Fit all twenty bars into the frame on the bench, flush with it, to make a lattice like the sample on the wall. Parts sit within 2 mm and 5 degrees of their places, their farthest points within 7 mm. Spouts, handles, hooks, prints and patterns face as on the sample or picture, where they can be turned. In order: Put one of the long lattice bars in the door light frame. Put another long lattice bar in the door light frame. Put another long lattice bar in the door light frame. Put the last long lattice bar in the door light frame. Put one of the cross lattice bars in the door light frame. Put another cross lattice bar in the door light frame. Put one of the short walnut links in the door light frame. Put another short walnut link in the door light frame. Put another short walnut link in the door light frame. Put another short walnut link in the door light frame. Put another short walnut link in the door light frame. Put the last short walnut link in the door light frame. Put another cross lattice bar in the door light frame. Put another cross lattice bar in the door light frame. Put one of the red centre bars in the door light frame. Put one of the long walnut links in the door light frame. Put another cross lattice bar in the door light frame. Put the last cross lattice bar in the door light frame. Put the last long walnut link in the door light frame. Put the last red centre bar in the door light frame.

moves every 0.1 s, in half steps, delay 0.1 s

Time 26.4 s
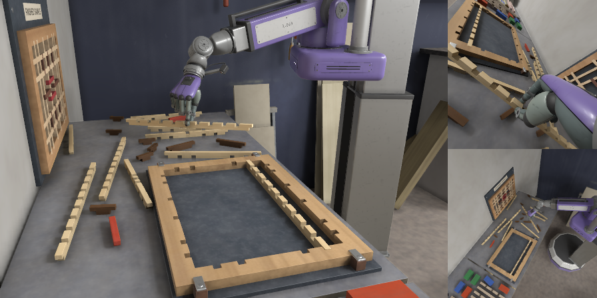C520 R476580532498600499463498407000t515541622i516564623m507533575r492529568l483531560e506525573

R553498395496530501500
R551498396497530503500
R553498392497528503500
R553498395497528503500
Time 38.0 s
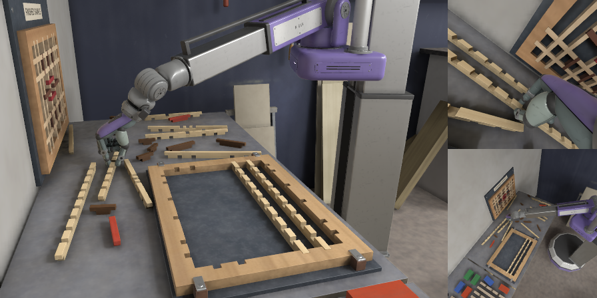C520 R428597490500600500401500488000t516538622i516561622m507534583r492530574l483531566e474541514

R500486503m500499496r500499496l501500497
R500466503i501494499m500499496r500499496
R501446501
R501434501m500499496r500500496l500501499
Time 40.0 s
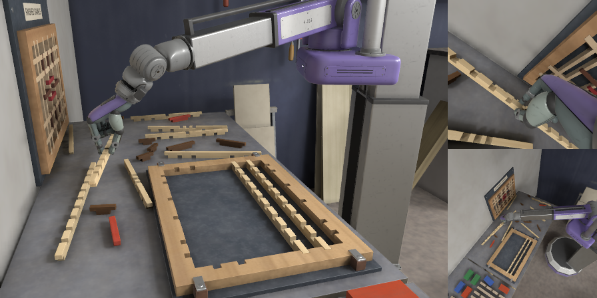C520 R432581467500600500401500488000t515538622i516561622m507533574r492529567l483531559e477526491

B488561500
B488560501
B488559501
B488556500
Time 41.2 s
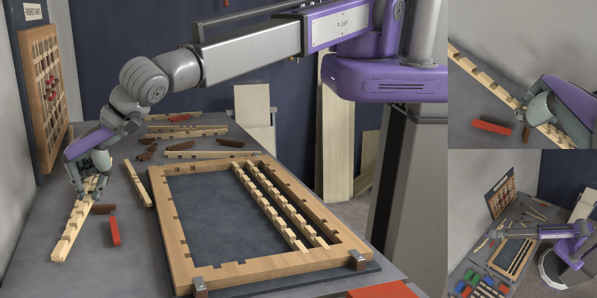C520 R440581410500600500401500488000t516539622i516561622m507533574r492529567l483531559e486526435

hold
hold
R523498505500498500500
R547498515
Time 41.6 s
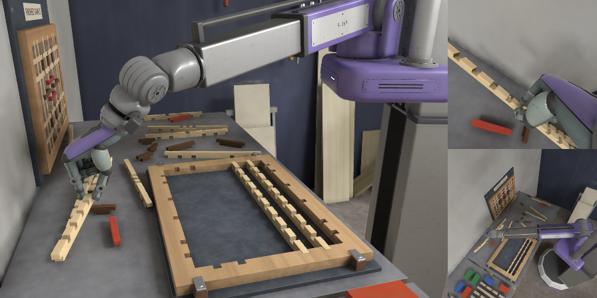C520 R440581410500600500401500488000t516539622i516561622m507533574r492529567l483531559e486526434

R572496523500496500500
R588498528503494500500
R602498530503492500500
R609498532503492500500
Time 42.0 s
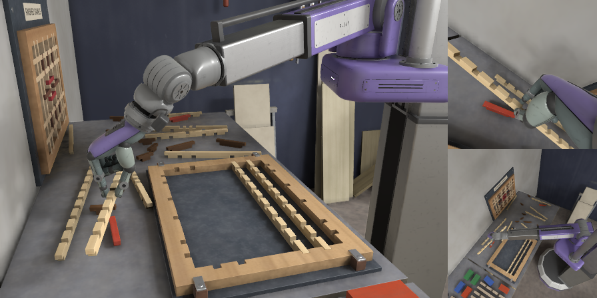C520 R452581414500600501401500486000t516539622i516561622m507533574r492529567l483531559e497526439

R611498530501492499500
R612500532501492499500
R611502533501492499500
R609504534503492500500
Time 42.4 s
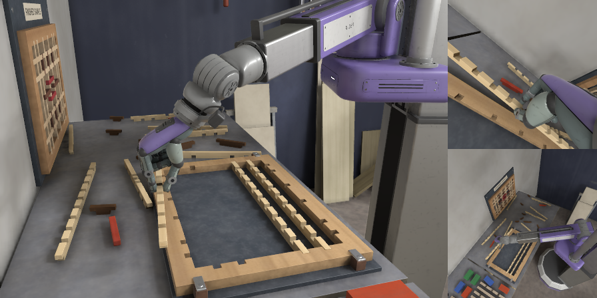C520 R471581419500600502402500481000t516539622i516561622m507533574r492529567l483531559e517526447

R596510528504494499500
R581516523503496497500
R550524515
R523530508500498500500
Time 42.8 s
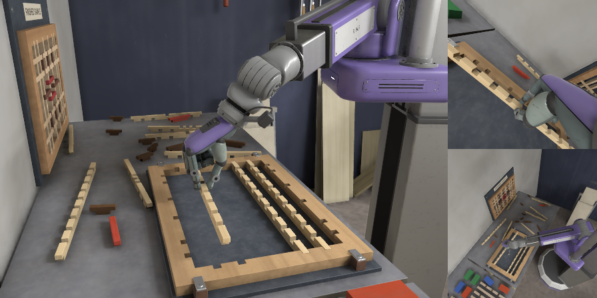C520 R493583425500600504403500476000t516539622i516561622m507533574r492529567l483531559e535527453

R504522501
hold
hold
R500498503
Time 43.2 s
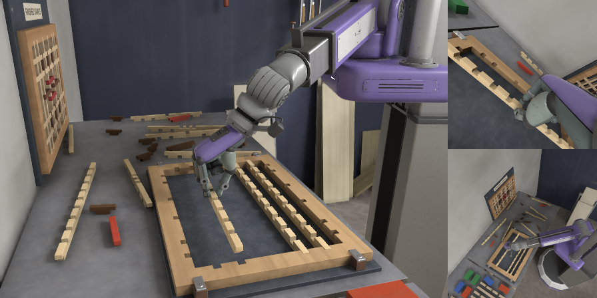C520 R496587426499600504403500475000t516539622i516561622m507533574r492529567l483531559e537531454

hold
hold
hold
R500498503
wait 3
R500502503500498500500
R500506503500496500500
R500508503500494500500
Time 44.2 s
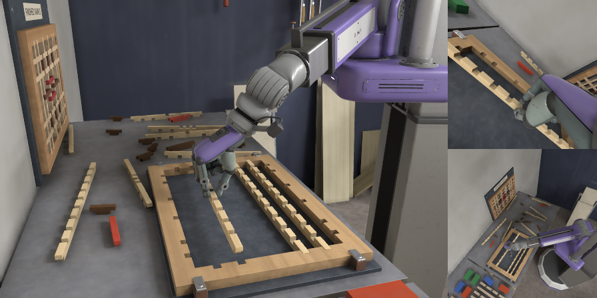C520 R496588426500600504403501474000t516539622i516561622m507533574r492529567l483531559e537531454

R501508504
R501510501499498501500
R501512501
R501512501
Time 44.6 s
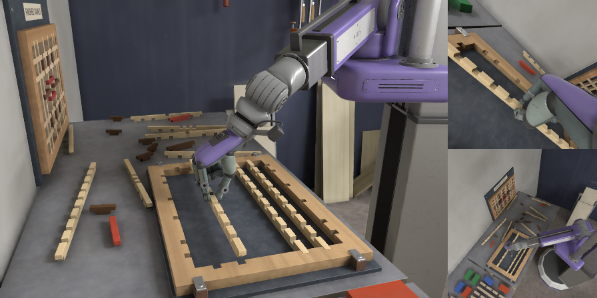C520 R496590426499600503404500472000t516539622i516561622m507533574r492529567l483531559e537532455

R500510503
hold
hold
hold
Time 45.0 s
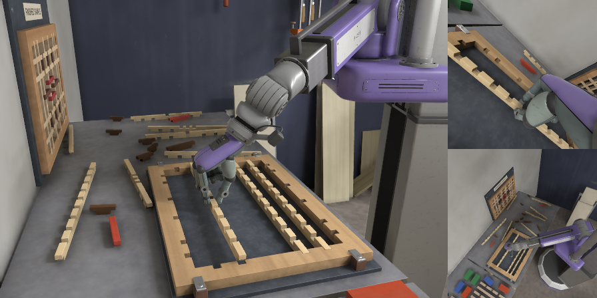C520 R496592426499600503404500472000t516539622i516561622m507533574r492529567l483531559e537534455

R501500501
R501502501
hold
hold
Rt500507498
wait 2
R501502501503500503500t502517493i503483495m500501501r500501500l501500502
R501504501503498506500t504530483i506469487
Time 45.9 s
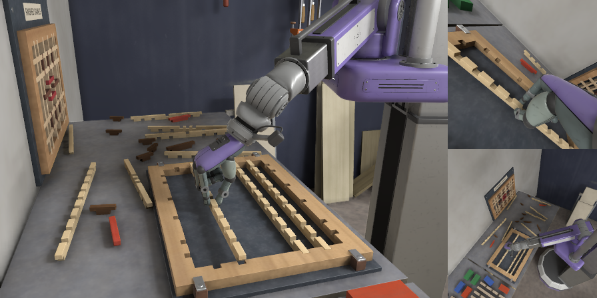C520 R496592426499600503404500472000t516539622i516561622m507533574r492529567l483531559e537535455

R501508501t507540472i509457476m500500499r500500498l501500500
R501510501500500503500m500499497r500500496l501500499
R501512501500500503500t507539474l501500498
R501516501500500503500m500500497r500500496
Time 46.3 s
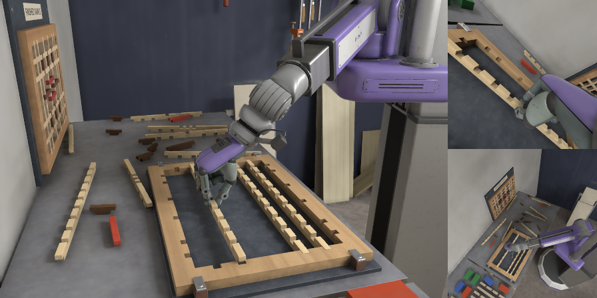C520 R496593426496600505404497472000t516541621i516561622m507533573r492529566l483531559e538536455

R501518501t507538474i510456475l501500499
R501518501499500501500
R500518503
R500518503
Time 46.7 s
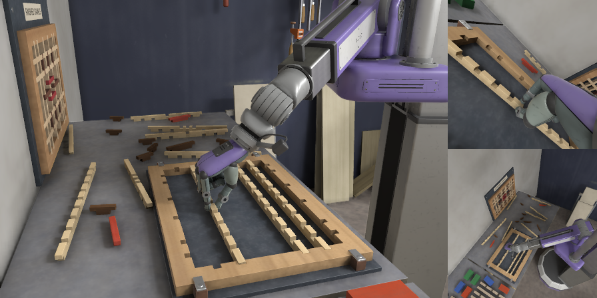C520 R497595426494600504404496472000t516542621i516562622m507533571r492529564l483531557e539538455

Rt507537475m500500499
Rt507537474
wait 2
R501502501500500503500
R503494503500500506500
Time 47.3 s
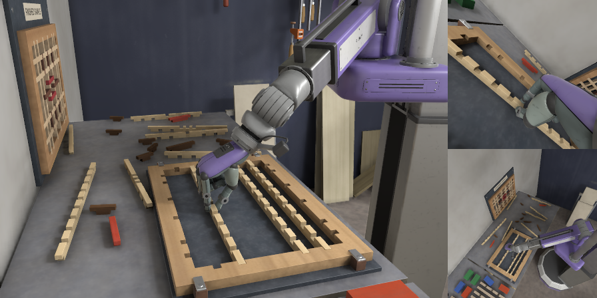C520 R497596426494600504404495472000t516543620i516562622m507533570r492529564l483531557e539539455

R503490503
R503486503
R500486503
hold
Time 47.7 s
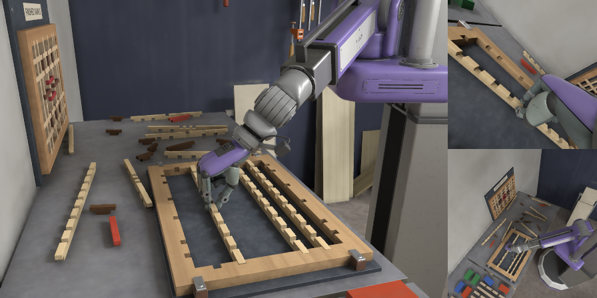C520 R497595426492600504404493472000t516542620i516562622m507533570r492529564l483531557e541538455

R499498501
R497504500
R497506500i509456476
R497510500
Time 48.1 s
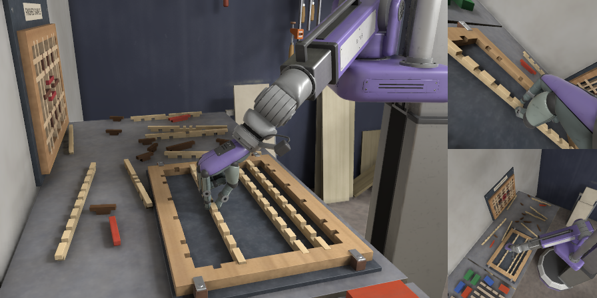C520 R497594426491600504404493472000t516542621i516562622m507533570r492529564l483531557e540538455

R499514501
R499516501
R499514501
hold
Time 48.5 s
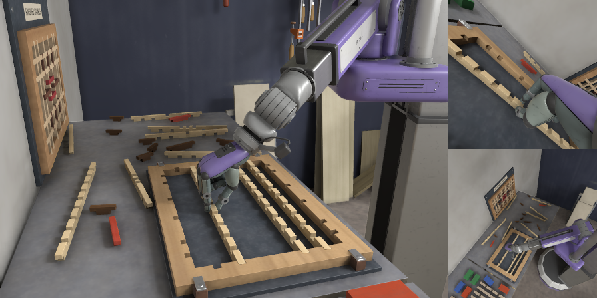C520 R497596426491600504404492472000t516542620i516562622m507533570r492529564l483531557e540539455

hold
R499504501t503521489i504476491r500500499
R499500501t501500500i501500500r500500499l500500499
R499498501t500499500i499501500r499500500l499500500
Rt499499500i497501500r499500500l500500501
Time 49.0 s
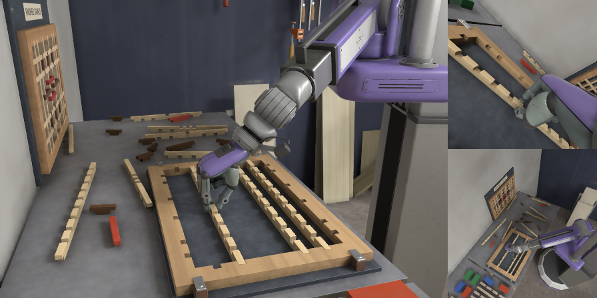C520 R496595426491600504404493472000t516540621i518563623m507533570r493529564l483531556e540539455

Rt500499499i499501500r500500501l501500501
R500494503i499501500r501500500l501500500
R499476501t500498499i499503500
R494458503i500502500r500500499
R468454505499502499500t500499500i500501500
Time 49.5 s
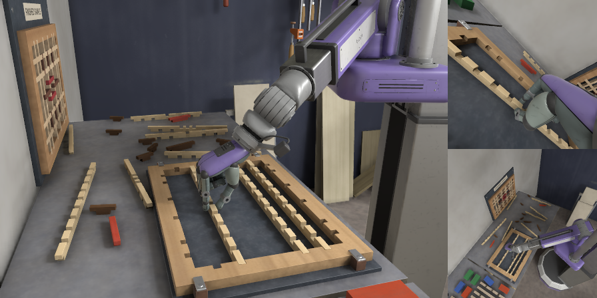C520 R496594426491600504404493472000t516538620i515565623m507533570r493529565l483531557e540538455

R436462510497504497500t500493501i500501500m500500506r499500503l500500506
R408476513499504496500t500492501m500501506r499501510l500500505
R395486515499504496500i499500500m500502508l500501509
R390494515499506499500i500499500m500501505r499501504l500500504
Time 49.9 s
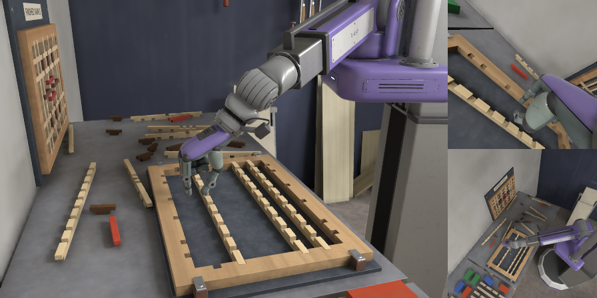C520 R486587428493600503404495473003t516532621i515567623m507533574r492529569l482531561e530531456

R390496515499506499500t499499501m500500507r499502505l500501507
R390498515499506499500m500501506r500501503l500501506
R391498516497506497500m500502507r500501503
R391500516497506497500r500500501
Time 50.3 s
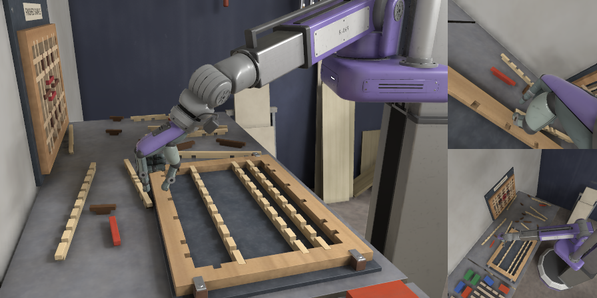C520 R464586430496600503403497477006t515529622i515566623m507534582r491531577l482531568e510531456

R393500515497504497500
R393504515497504497500
R393506515499506499500
R405510513499506499500
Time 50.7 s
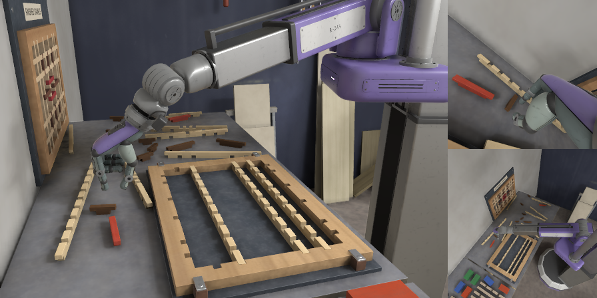C520 R442587433499600501402499480007t515529622i515566623m507536587r491531578l482532570e489531457

R422514511499504499500
R448520510
R470522507
R489516503
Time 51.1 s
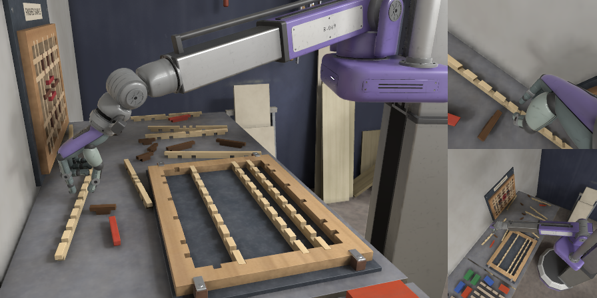C520 R426590435501600500401501483007t515529622i515566623m507536587r491531578l482532570e473534457

hold
hold
hold
hold
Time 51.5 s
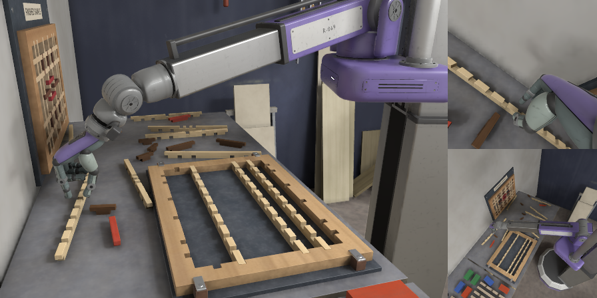C520 R424592436500600500401500483007t515529622i515566623m507536587r491531578l482532570e471536458

hold
hold
R503496503
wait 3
R501512501
R503524500t500502500
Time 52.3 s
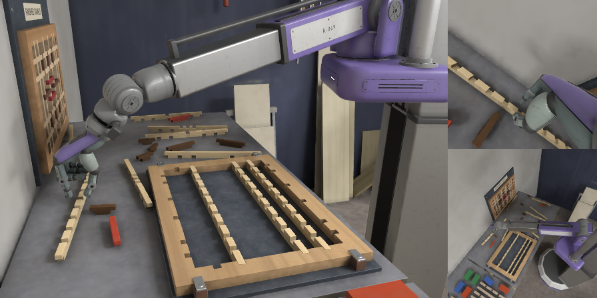C520 R424592436500600500401500483007t515529622i515566623m507536587r491531578l482532570e472536458

R504526501t500505500i500496500
R503516503t500505500
R500506503t500505500
Rt500504500i501496499
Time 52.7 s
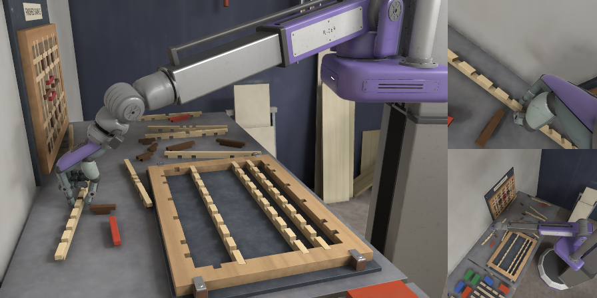C520 R424597436500600500401500483001t515533622i516563622m507536587r491531578l482532570e472540458

R501498501t500504500i501495499
Rt500504500i500497500
Rt500501498i499501500m500500499r500500499
Rt501505497i500497499m500499496r500499496l501500497
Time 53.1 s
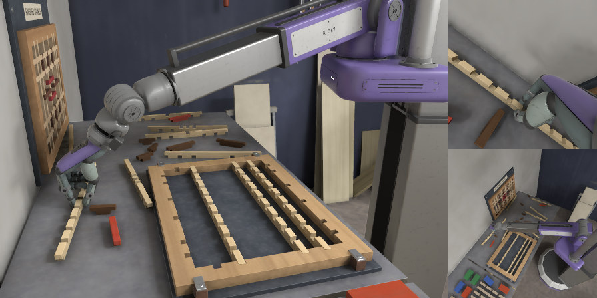C520 R424597436500600500401500483000t515536622i516560622m507536587r491531578l482532570e472541458

Rt501504497m500498496l501499496
Ri501495499m500498496r500499496
Rm500498496r500499496l501499496
Rt500504499m500498496r500499496l501500496
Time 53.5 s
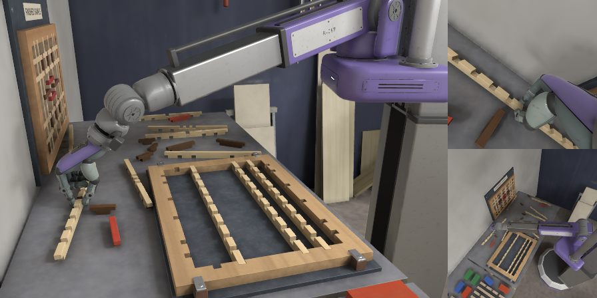C520 R424597436500600500401500483000t515537621i516561622m507534583r491530575l483531566e472541458

Rm500499496r500499496
Rm500499496r500499496l501500497
Rr500499496
R501486501m500500497r500499496
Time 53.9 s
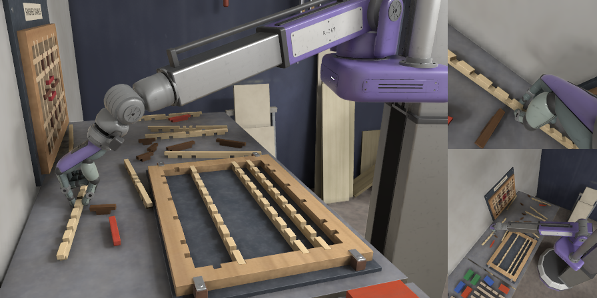C520 R424597436500600500401500483000t515537621i516561622m507533579r492529571l483531562e472541458

R501466501
R508444500
R523430497
R549434493501498501500
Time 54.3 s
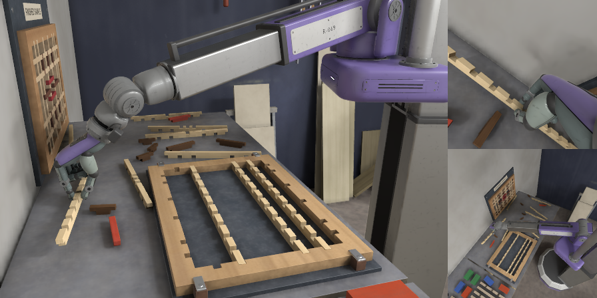C520 R425592436500600500401500483000t515537621i516561622m507533575r492528568l483530560e472536458

R575446487500498503500
R595468484500496503500
R603482481500496503500
R605490482501496504500
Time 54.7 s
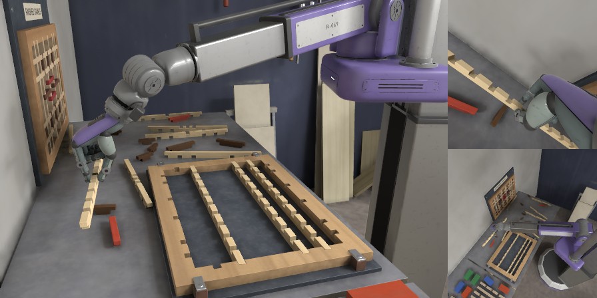C520 R437582433499600500402499482000t515537621i516561622m507533575r492528568l483530560e485527457

R606494481501496504500
R606498481500496503500
R606500481500496503500
R607502482500494503500
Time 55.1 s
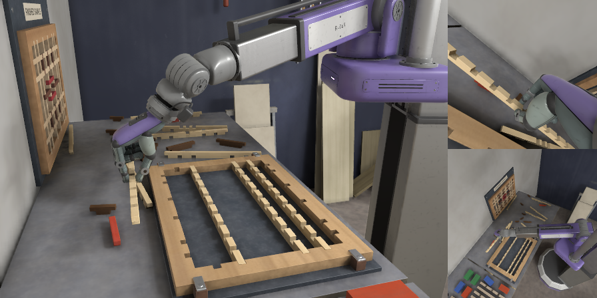C520 R458581429496600501402496479000t515537621i516561622m507533575r492528568l483530560e505527455

R607504482500494503500
R596510482501496501500
R583514484501498501500
R559522491501498501500t501503499m500500499r500501498
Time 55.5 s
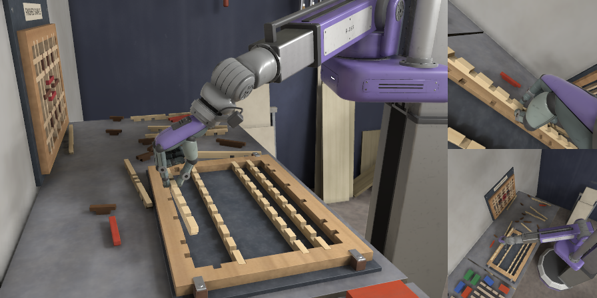C520 R478582425493600501403493476000t515537621i516561622m507533575r492528568l483530560e524528453

R531528497
R508526500
R500514500
hold
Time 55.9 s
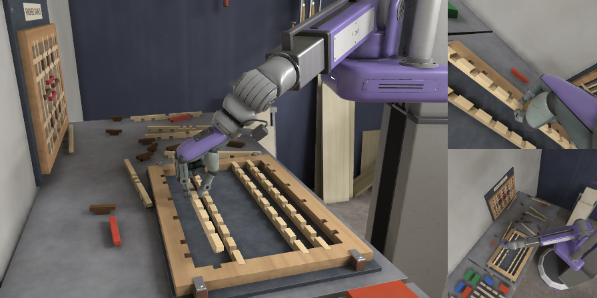C520 R486587423492600502403493475000t515537621i516560622m507533574r492529568l483530560e531532452

R500498503
hold
hold
hold
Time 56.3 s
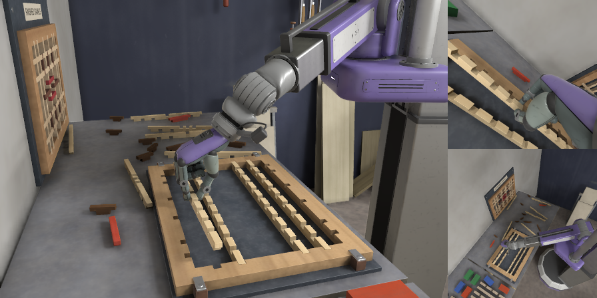C520 R486588423492600502403493475000t515537621i516560622m507533574r492529568l483530560e531533452

hold
hold
hold
R499504501501500499500
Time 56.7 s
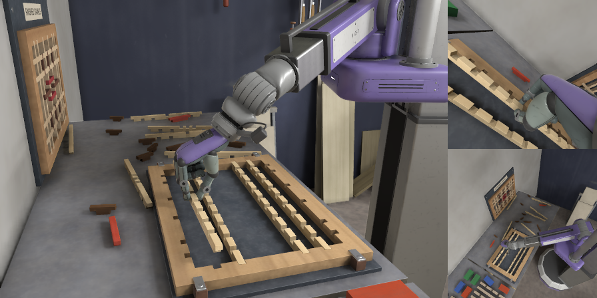C520 R486588423492600502403493475000t515537621i516560622m507533574r492529568l483530560e531533452

R499512501504500499500
R500516503504500499500
R501516501
R500514503
